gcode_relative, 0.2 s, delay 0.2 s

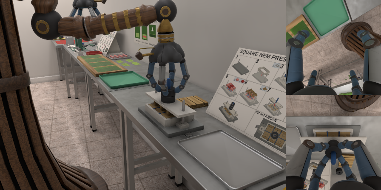R 398 -427 133, 6 -1 -100, 87 49 4, 48, tips 0 -33 178, 34 -1 178, 1 35 178, -34 0 178. L 425 251 325, 0 0 -100, 0 -100 0, 195, tips 0 110 179, 110 0 179, 0 -110 179, -110 0 179. Base. Camera -236 -1057 424, 59 73 -34, 77 -63 -2

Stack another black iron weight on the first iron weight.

T1 G91 G1 X0.0 Y0.0 Z0.0 A0.0 B0.0 C0.0 S54.3
T1 M100 (thumb) 0.0 -2.2 0.0
T1 M100 (index) 2.1 0.0 0.2
T1 M100 (middle) 0.0 2.2 0.3
T1 M100 (ring) -1.8 -0.1 0.3
